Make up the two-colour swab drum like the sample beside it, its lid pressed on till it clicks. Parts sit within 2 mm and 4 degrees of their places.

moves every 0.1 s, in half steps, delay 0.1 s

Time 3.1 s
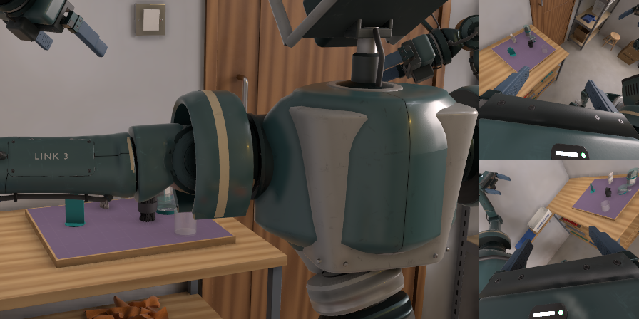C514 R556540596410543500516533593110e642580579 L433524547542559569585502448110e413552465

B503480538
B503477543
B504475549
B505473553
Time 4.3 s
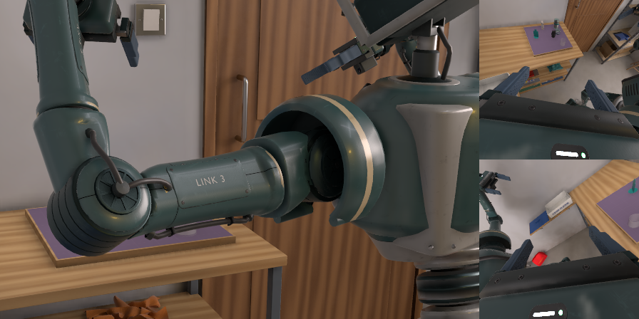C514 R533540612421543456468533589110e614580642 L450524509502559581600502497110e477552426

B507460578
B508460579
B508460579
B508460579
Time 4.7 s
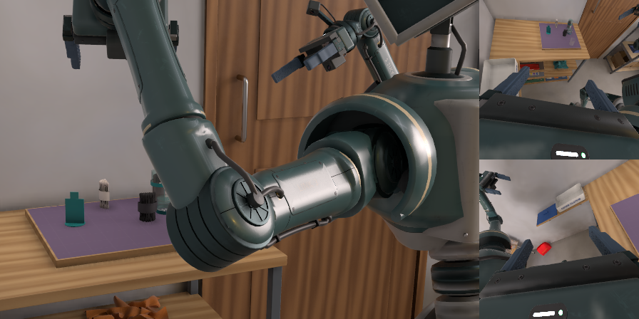C514 R520540615434543438448533579110e591580663 L464524495483559579598502520110e509552421

B507461577
B507461576
B507462575
B507463573
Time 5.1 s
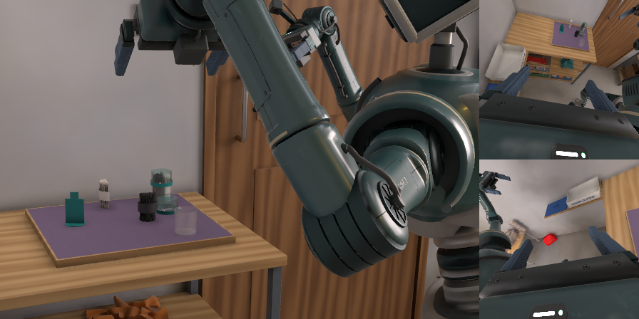C514 R508540615450543425431533565110e566580678 L480524486465559573591502542110e541552423

B506465571
B506466567
B506467565
B505469561
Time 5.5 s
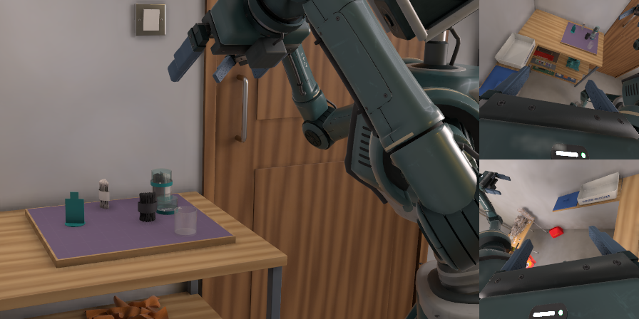C514 R496540612466543416419533549110e541580686 L496524480451559564580502560110e568552432

B505471557
B505473553
B504476548
B503478543
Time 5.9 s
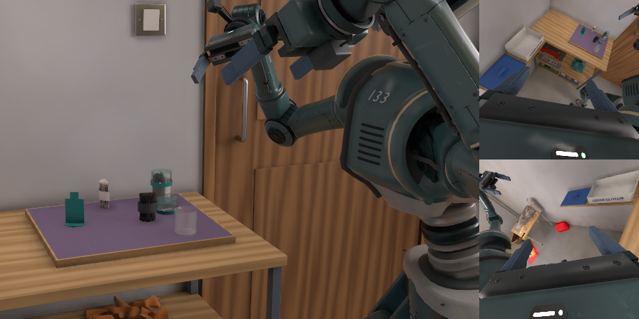C514 R488540609481543412412533535110e520580689 L510524478441559555569502572110e588552442

B503481538
B502483533
B502486527
B501489521
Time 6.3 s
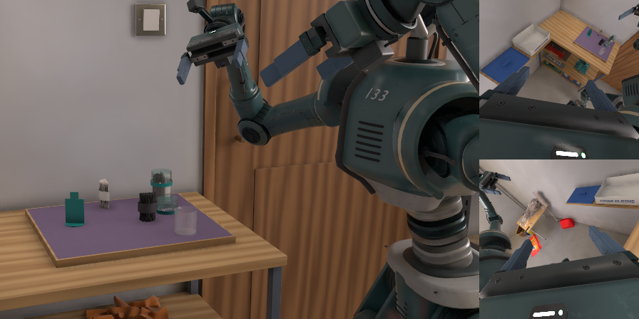C514 R483540606490543410409533525110e508580689 L519524478435559548561502579110e600552450

B501492515
B501495509
B501498504
hold
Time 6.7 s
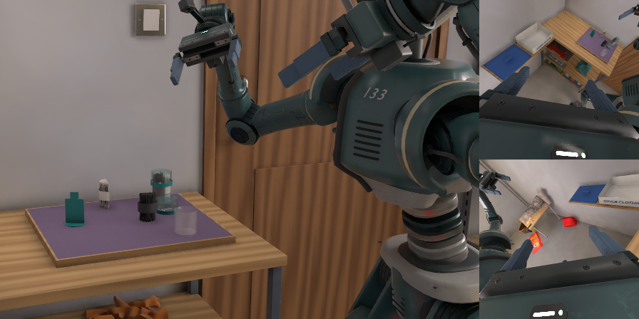C514 R481540604494543410408533522110e503580689 L522524478433559546558502582110e603552453

hold
hold
hold
R482514514503506499460
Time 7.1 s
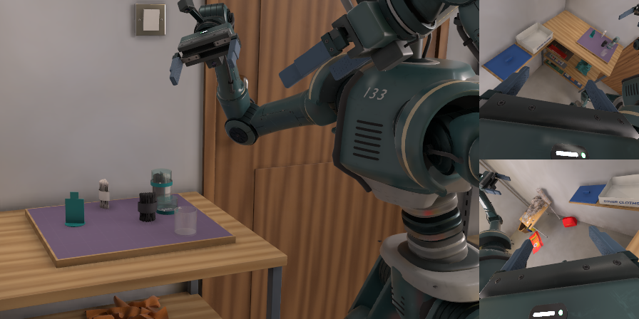C514 R481540604494543410408533522110e503580688 L522524478433559546558502582110e603552452

R464532529508514497460
R445548545513522495460
R434556555514528494463
R428562558516530494500
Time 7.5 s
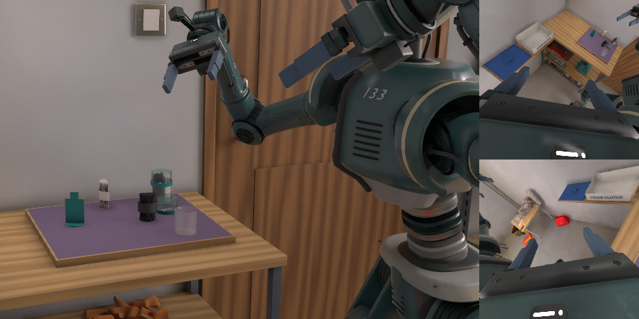C514 R470549613483550415414534538081e510581694 L522524478433559546558502582110e603552453

R426562558516530494500
R427562560517530493500
R428562561517530493500
R428564563518530495500e514500509
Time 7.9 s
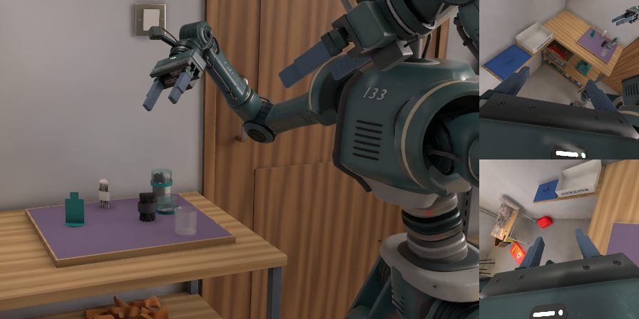C514 R454563626468561427426532559062e515581699 L522524478433559546558502582110e603552453

R427564560516530494500e510500507
R427564560516530494500e505496504
R430560562516530494500e499494502
R430560562517530493500e495498497
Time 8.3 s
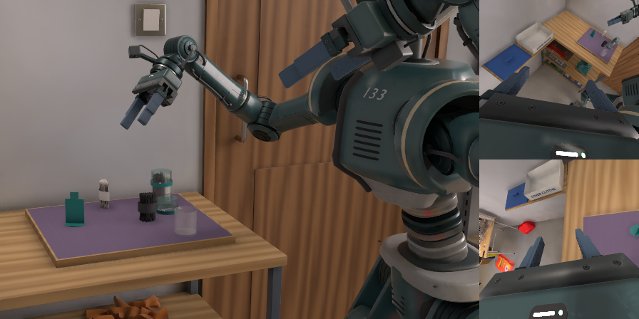C514 R439576639457570443442526577062e517580700 L522524478433559546558502582110e603552453

R430562562517530493500e488500492
R430562562516530494500
R430560562516530494500
R429560564518530495500
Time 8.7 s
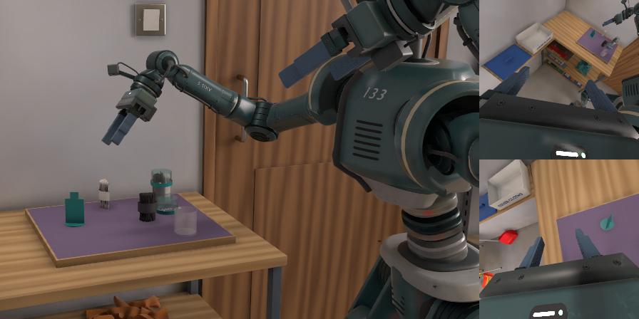C514 R424589652450578463461519590062e514581697 L522524478433559546558502582110e603552453

R430560562518530495500
R430560562516530494500
R431558560516530494500
R437556556516528494500
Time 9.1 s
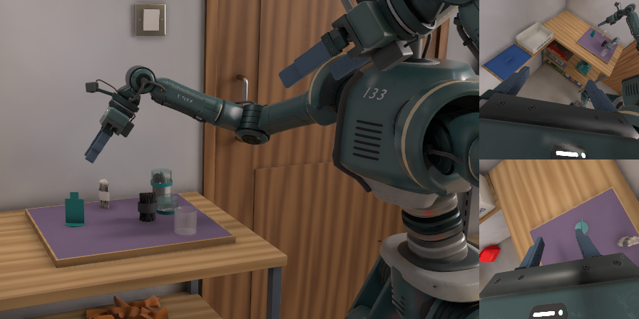C514 R409603666448584484483508598062e507582691 L522524478433559546558502582110e603552453

R444548551513524495500
R460534536510518498500
R474520521507512499500
R487510509
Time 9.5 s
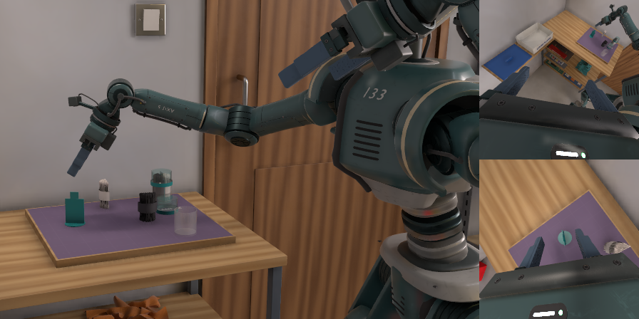C514 R401611674450586498496500600062e501581685 L522524478433559546558502582110e603552453

R491504505
R497502501500502500500
R498500499
hold
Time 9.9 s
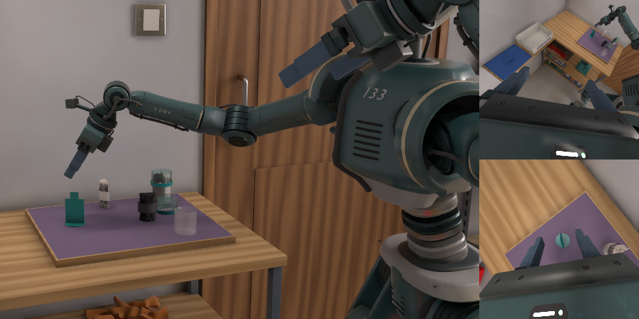C514 R400611675450586499498500600062e500581684 L522524478433559546558502582110e603552453

R500500500
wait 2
R502522496500500500464
R505546494502498501500
R505562494
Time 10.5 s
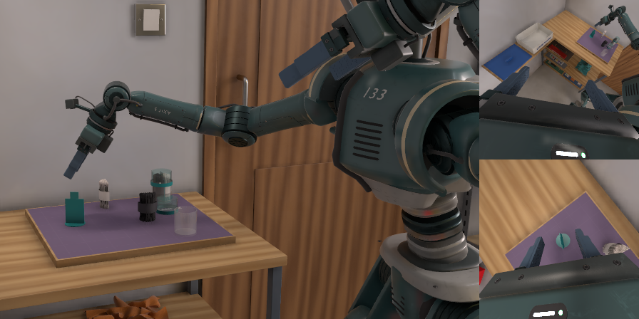C514 R400614674450586499498500600054e501583684 L522524478433559546558502582110e603552453

R504562497
R501548498
R500530500
R500514500
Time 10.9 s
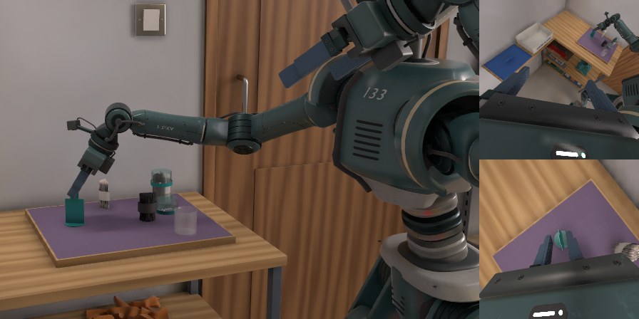C514 R401625674449586499497499600026e503586684 L522524478433559546558502582110e603552453

R500508500
hold
hold
hold
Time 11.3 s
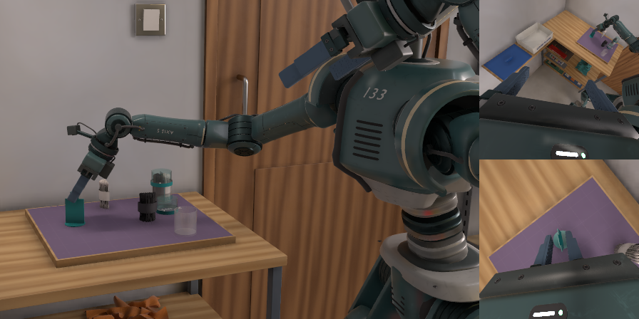C514 R401627674449586499497499600026e503587684 L522524478433559546558502582110e603552453

R500500500500500500496
hold
hold
R500500500500500500496
hold
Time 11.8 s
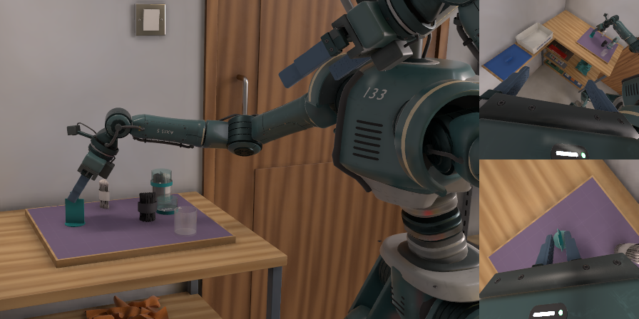C514 R401627674449586499497499600018e503587684 L522524478433559546558502582110e603552453

R500500500500500500496
hold
R500500500500500500496
hold
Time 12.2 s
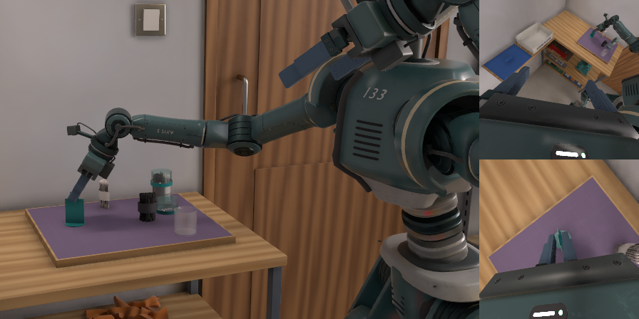C514 R401627674449586499497499600010e503587684 L522524478433559546558502582110e603552453

R500500500500500500497
hold
R500500500500500500497
R500486500
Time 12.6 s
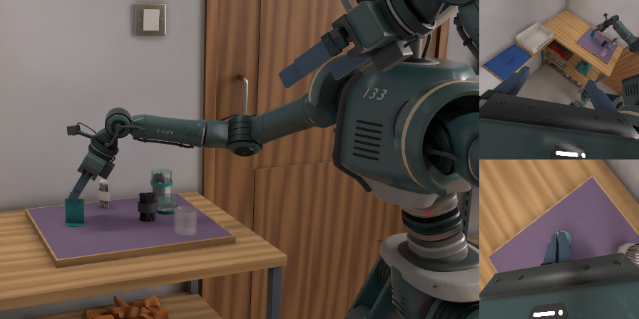C514 R401627674449586499497499600002e503587684 L522524478433559546558502582110e603552453

R500464500
R500436500e493486501
R503414499
R517406497500496500500
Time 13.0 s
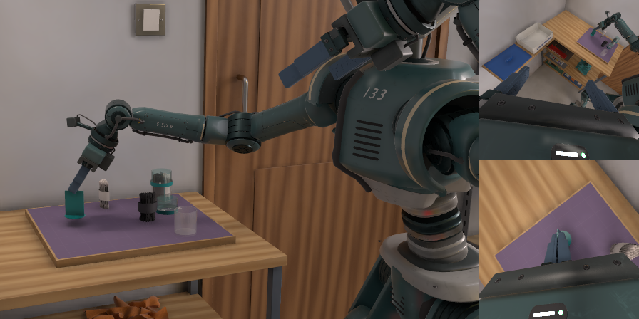C514 R401618674449586499497499600001e501583684 L522524478433559546558502582110e603552453

R540414495500488500500
R566440492500480500500
R589472490499472497500
R602492487499468497500
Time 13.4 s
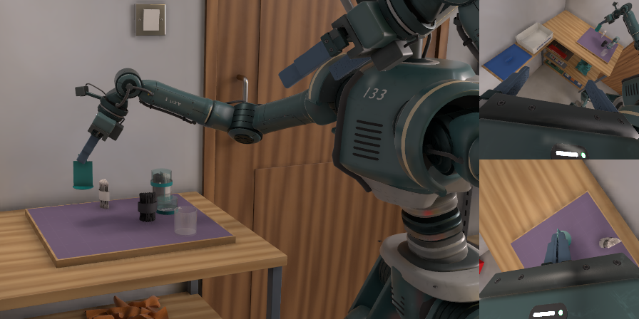C514 R411602672449586494487499599001e509580695 L522524478433559546558502582110e603552453

R604498486500466500500
R594500485500470500500
R568500488499478497500
R546502491499486497500
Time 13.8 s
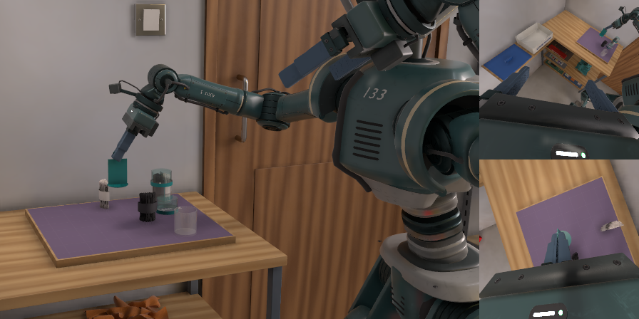C514 R431601670452586483465499594001e525572708 L522524478433559546558502582110e603552453

R538502494498488499500e537430529
R540502495498486499500e537380529
R545500490500484500500e535334515
R555500487501482498500e536340499
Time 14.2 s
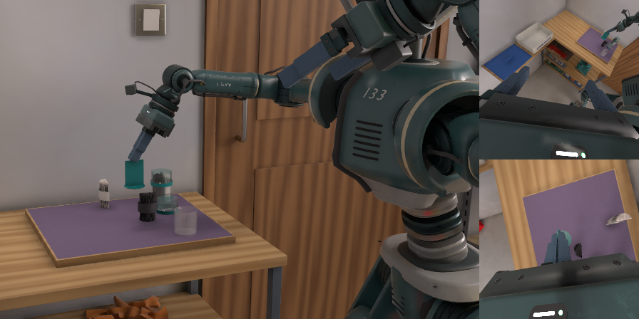C514 R439601669454586479457499590001e532558712 L522524478433559546558502582110e603552453

R566498492501482498500
R578498495498478499500
R593500491498472499500
R595506488500472500500
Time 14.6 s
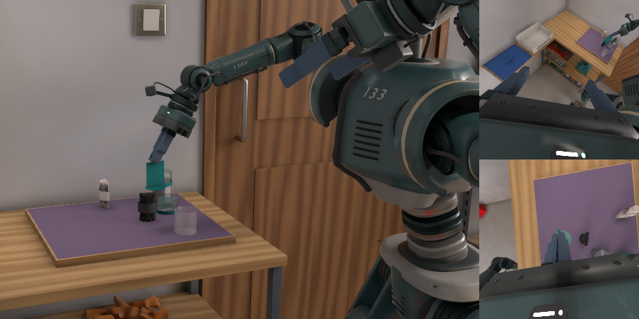C514 R455601667459587472443500582001e544527711 L522524478433559546558502582110e603552453

R580522490500476500500
R557534492498482499500
R529534496499490497500
R507526499501496498500
